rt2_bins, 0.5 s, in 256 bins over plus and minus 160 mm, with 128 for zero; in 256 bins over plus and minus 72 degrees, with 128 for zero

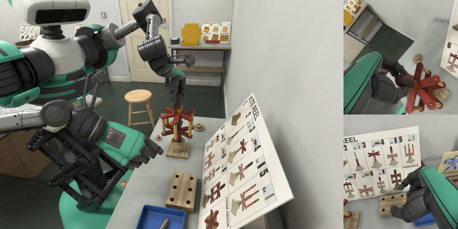R 526 -192 228, 16 63 -76, 97 -26 -1, 24, tips 15 20 124, 15 74 126, 6 43 74, -10 40 66, -22 39 60. L 507 52 247, 0 0 -100, -13 -99 0, 18, tips 14 -31 124, 24 -65 126, 6 -62 125, -10 -40 61, -21 -40 55. Base. Camera 722 -513 549, -33 79 -52, 93 37 -3

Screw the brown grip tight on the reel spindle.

0 128 128 128 128 128 128 190 128 128 128 128 128 128 128 128 128 128 128 128 128 128 128 127 129 127 127 128 69 247 128 128 128 128 128 128 128 128 128 128 127 125 127 127 126 128 128 128
